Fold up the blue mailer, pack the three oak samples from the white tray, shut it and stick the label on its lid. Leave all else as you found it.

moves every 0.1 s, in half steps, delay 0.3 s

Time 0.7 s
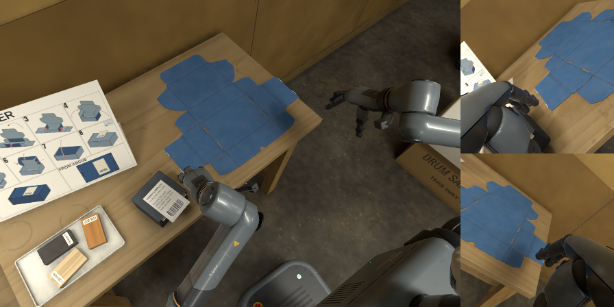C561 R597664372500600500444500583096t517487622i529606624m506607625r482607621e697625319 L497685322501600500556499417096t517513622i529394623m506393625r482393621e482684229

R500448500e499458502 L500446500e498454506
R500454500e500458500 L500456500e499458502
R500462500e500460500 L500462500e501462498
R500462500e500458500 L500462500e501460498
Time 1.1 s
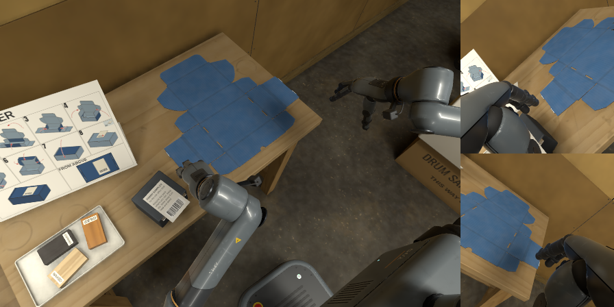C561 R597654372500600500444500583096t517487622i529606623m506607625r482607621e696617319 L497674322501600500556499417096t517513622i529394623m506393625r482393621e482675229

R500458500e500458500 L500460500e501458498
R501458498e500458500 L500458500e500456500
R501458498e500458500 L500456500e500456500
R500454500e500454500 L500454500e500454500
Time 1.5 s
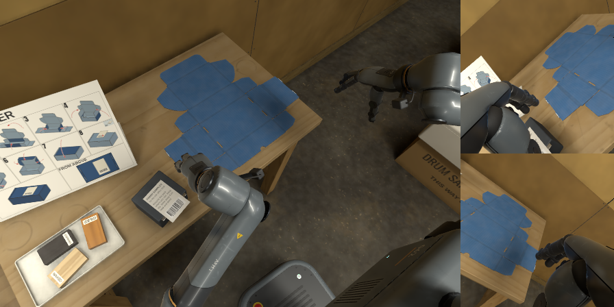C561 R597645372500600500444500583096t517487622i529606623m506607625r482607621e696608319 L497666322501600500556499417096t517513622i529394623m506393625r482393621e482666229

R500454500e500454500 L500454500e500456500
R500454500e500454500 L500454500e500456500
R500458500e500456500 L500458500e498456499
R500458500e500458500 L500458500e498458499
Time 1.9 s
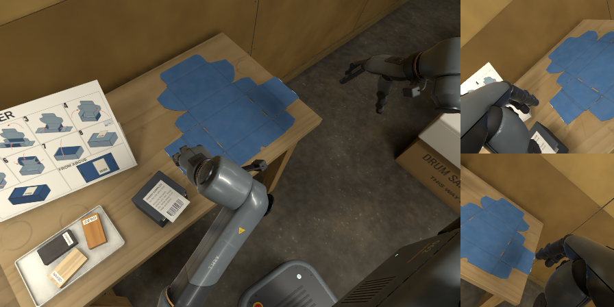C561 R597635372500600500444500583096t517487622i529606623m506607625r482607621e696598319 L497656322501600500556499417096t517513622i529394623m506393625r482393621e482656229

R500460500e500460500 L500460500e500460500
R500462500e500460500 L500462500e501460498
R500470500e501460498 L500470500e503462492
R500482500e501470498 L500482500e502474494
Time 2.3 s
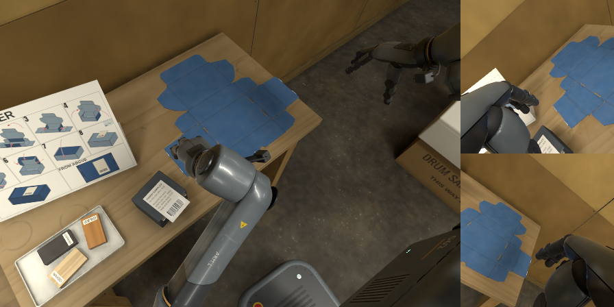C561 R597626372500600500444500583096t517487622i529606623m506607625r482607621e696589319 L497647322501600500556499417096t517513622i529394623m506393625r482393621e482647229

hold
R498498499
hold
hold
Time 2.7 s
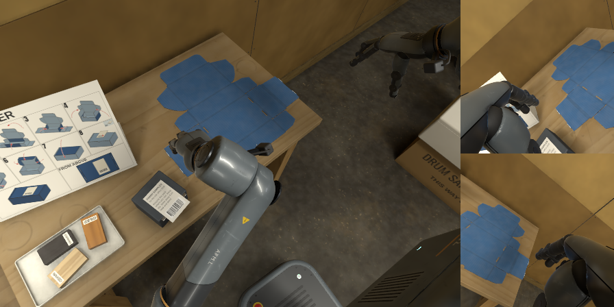C561 R597621372500600500444500583096t517487622i529606623m506607625r482607621e697581319 L497642322501600500556499417096t517513622i529394623m506393625r482393621e482639228

L501498498
B500500499
B500500494
B500500484
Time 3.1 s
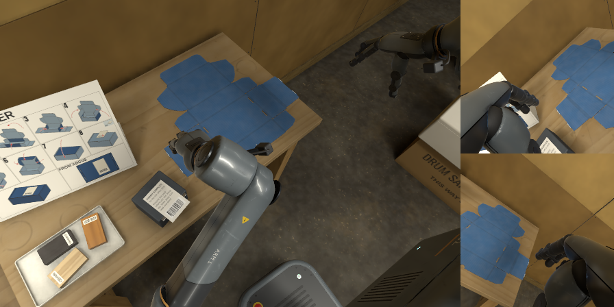C561 R597621372500600500444500583096t517487622i529606623m506607625r482607621e696581319 L497642322501600500556499417096t517513622i529394623m506393625r482393621e482639228

B500500473
R504500501 B500500462
B500500454
L503498502 B500500446
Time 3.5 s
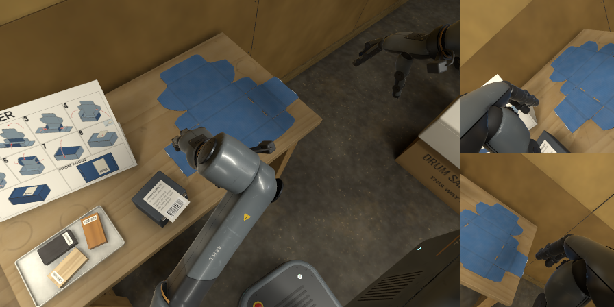C561 R601621372500600500447500584096t517487622i529606623m506607625r482607621e698581318 L499642324501600500554499416096t517513622i529394623m506393625r482393621e482639230

B500500440
R501500498 B500500434
B500500428
B500500423
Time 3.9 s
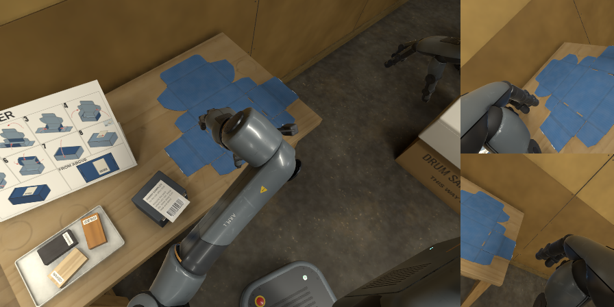C561 R621621371500600500459500591096t517487622i529606623m506607625r482607621e708581304 L513641338501600500541499409096t517513622i529394623m506393625r482393621e482639246

R503498500 B500500420
L503500500 B500500418
B500500417
B500500418
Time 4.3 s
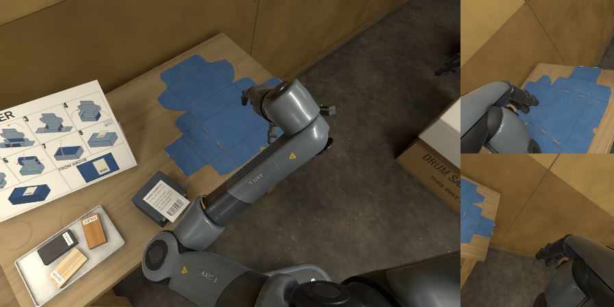C561 R649621363500600500480500598096t517487622i529606623m506607625r482607621e719581280 L537641355501600499520499402096t517513622i529394623m506393625r482393621e487639271

B500500420
R498500499 B500500423
B500500429
B500500434
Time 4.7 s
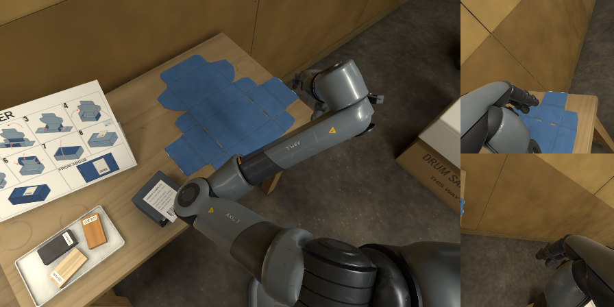C561 R678621347500600500504500600096t517487622i529606623m506607625r482607621e726581249 L568642367500600499496499400096t517513622i529394623m506393625r482393621e498639297

B500500440
L497500500 B500500449
B500500457
L497500500 B500500465
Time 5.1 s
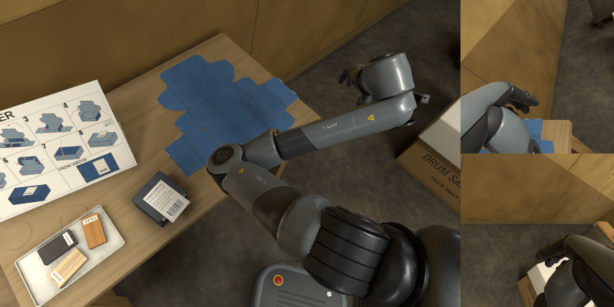C561 R700621328500600500525500597096t517487622i529606623m506607625r482607621e726581222 L596642370500600499475499403096t517513622i529394623m506393625r482393621e514639318

R498500503 B500500475
L497500500 B500500485
R498498503 L494500501 B501500495
B509500500
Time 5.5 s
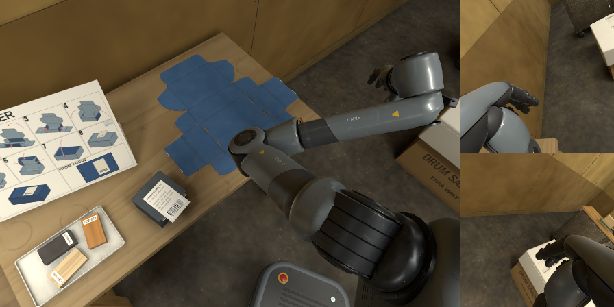C561 R710621315500600500537500593096t517487622i529606623m506607625r482607621e723581205 L612642370500600499463499407096t517513622i529394623m506393625r482393621e526639329

B523500501
L504502505 B538500501
B550500501
B556500501
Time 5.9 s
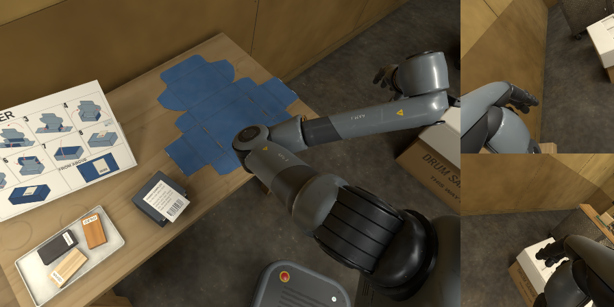C561 R712620315500600500538500592096t517487622i529606623m506607625r482607621e722581203 L614641371500600500462500408096t517513622i529394623m506393625r482393621e528639332

R502504507 B557500500
B554500500
B545500500
B532500500
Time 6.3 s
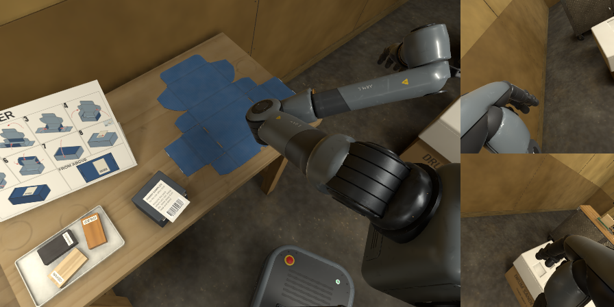C561 R721621337500600500538500592096t517487622i529606623m506607625r482607621e730581221 L623642393500600499462499408096t517513622i529394623m506393625r482393621e536639350

B517500500
B505500503
B500500509
B499500519
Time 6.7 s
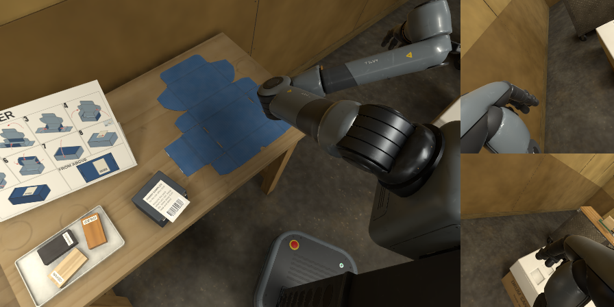C561 R727621353500600499538501592096t517487622i529606623m506607625r482607621e737581239 L630642409500600499462499408096t517513622i529394623m506393625r482393621e543639368

B499500529
L499504509 B500500539
R498502506 B500500547
R496500502 B500500554
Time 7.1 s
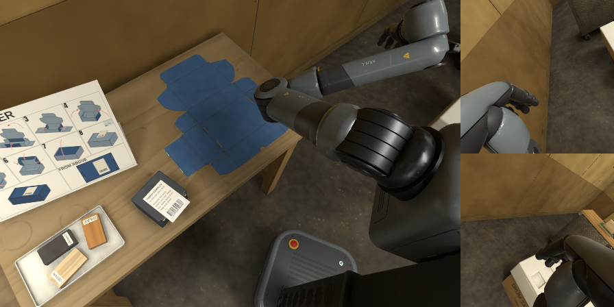C561 R724621356500600500535500594096t517487622i529606623m506607625r482607621e739581244 L625641408500600500465500406096t517513622i529394623m506393625r482393621e542639367

L496498495 B500500560
B500500567
R499500502 B500500572
B500500576
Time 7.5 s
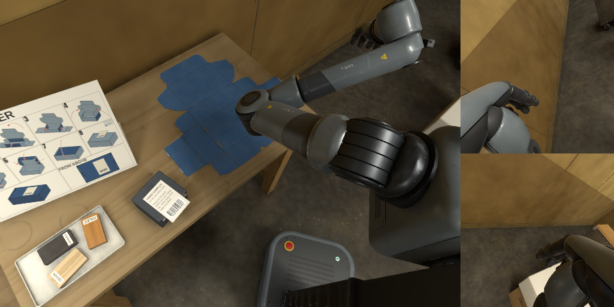C561 R711621372500600500521500598096t517487622i529606623m506607625r482607621e742581260 L605642409500600499479499402096t517513622i529394623m506393625r482393621e530639356

B500500579
L497500500 B500500582
B500500584
R498498499 B500500584
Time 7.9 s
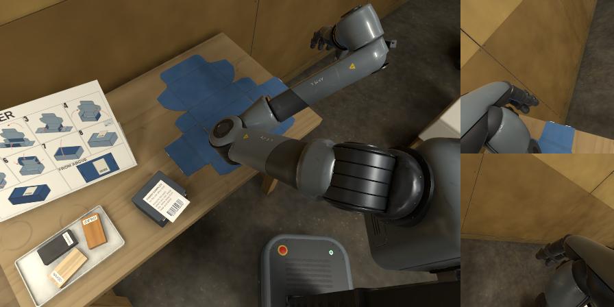C561 R688621390500600500500500600096t517487622i529606623m506607625r482607621e742580287 L577641403500600499501499400096t517513622i529394623m506393625r482393621e515639336

B500500583
B500500579
B500500576
B500500573
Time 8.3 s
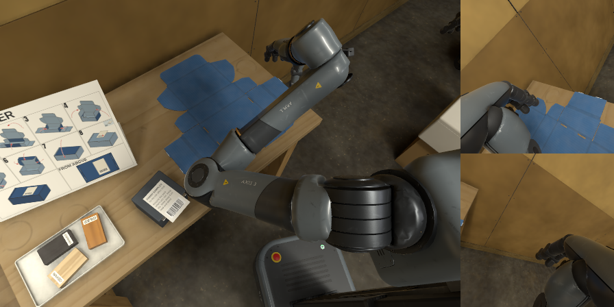C561 R658621404500600500475500597096t517487622i529606623m506607625r482607621e735580318 L546641389501600499525499403096t517513622i529394623m506393625r482393621e503639309

B500500567
R501500498 B500500559
R503500500 L503500500 B500500552
B500500545
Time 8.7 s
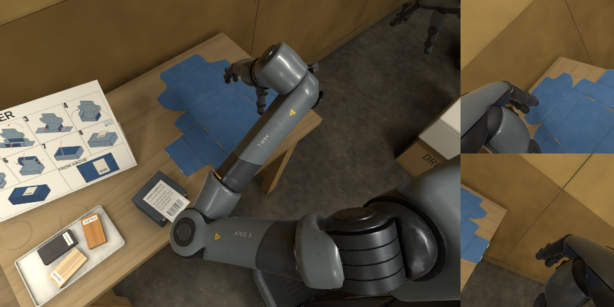C561 R628621410500600500454500589096t517487622i529606623m506607625r482607621e723580344 L523641371501600500546499411096t517513622i529394623m506393625r482393621e498639283

B500500537
B500500528
R503500500 L502500501 B500500519
B500500510
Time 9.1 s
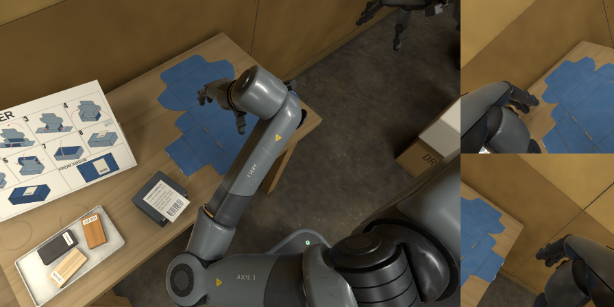C561 R608621410500600500441500581096t517487622i529606623m506607625r482607621e710580360 L510642356501600500559499419096t517513622i529394623m506393625r482393621e499639263

R504500501 L502498504
hold
L502500501
hold
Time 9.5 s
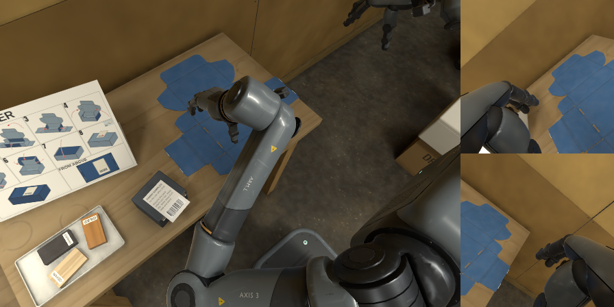C561 R601621410500600500437500578096t517487622i529606623m506607625r482607621e705581366 L506642350501600500563499422096t517513622i529394623m506393625r482393621e500639256

hold
hold
R502500501
R507498510502502501500
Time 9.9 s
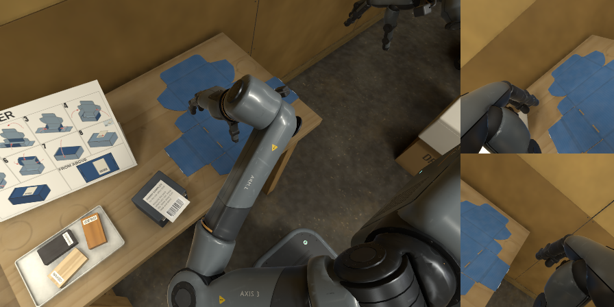C561 R602621410500600500437500578096t517487622i529606623m506607625r482607621e705581366 L506642351501600500563499422096t517513622i529394623m506393625r482393621e500639257

R515498523500506503500
R523496536502510504500e511520495
R532496551502514507500e514532495
R541500562503516510500e512538494
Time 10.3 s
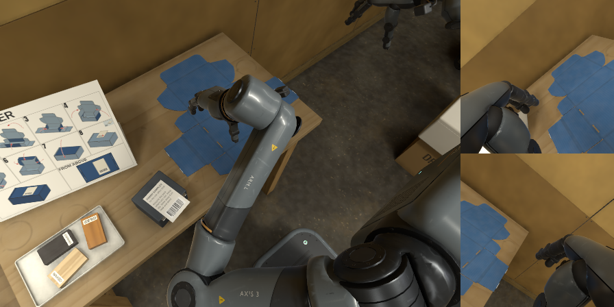C561 R603621411500600500438499578096t517487622i529606623m506607625r482607621e705581365 L506642351501600500563499422096t517513622i529394623m506393625r482393621e500639257

R550508574503520510500e515548493
R555518577501520508500e508554499
R555530577499520509500e506568502
R551546577497520510500e500576503 Le500500500
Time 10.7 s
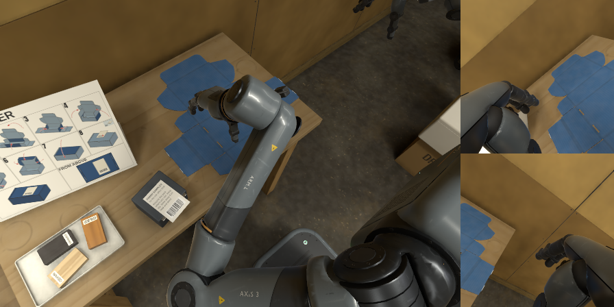C561 R610620423494600502447495585096t517487622i529606623m506607625r482607621e708587364 L506642351501600500563499422096t517513622i529394623m506393625r482393621e500639257

R540564571496518509500e491580509
R525580565492514507500e483586513
R503594554491510506500e467590521
R477602542490504503500e458586524
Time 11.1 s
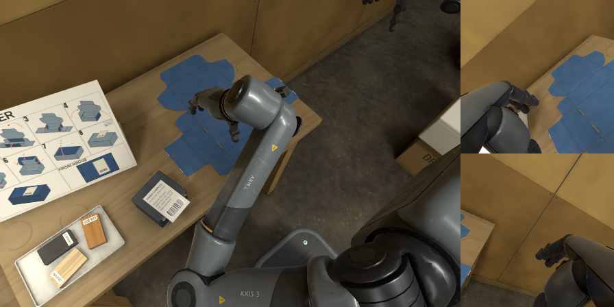C561 R621628440487599502461493592096t517487622i529606623m506607625r482607621e709601364 L506641351501600500563499422096t517513622i529394623m506393625r482393621e500639257

R450608528490498500500e444582529
R425608515491492499500e432578532
R404602502494488495500e425568535
R390592492496482492500e420556536
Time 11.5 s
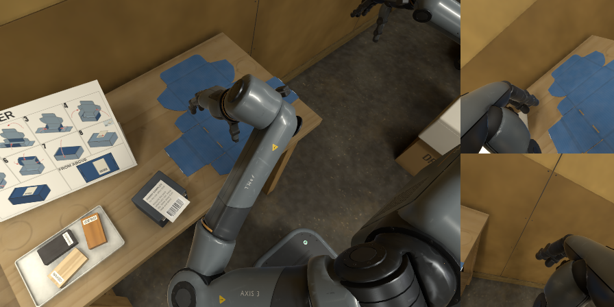C561 R619649451484599495466499594096t517487622i529606623m506607625r482607621e703619369 L506641351501600500563499422096t517513622i529394623m506393625r482393621e500639257

R380580482497478490500e414546534
R378562473500478490500
R383550467503478490500
R396538466507478490500
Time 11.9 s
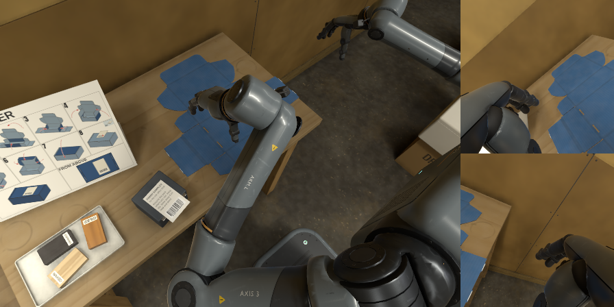C561 R598670451490599488456506590096t517487622i529606623m506607625r482607621e686634377 L506642351501600500563499422096t517513622i529394623m506393625r482393621e500640257

R410528467507480490500
R425520470507482490500e447504516
R442512478508486493500e462498512
R462508485505490496500e475498507
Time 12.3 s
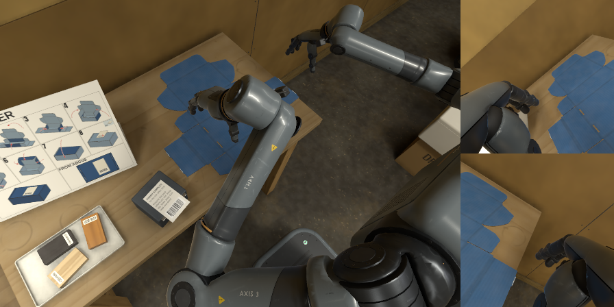C561 R575680444500599489442509581096t517487622i529606623m506607625r482607621e668640382 L506642351501600500563499422096t517513622i529394623m506393625r482393621e500639256

R481504491
R495502496500498500500
R498500499
hold
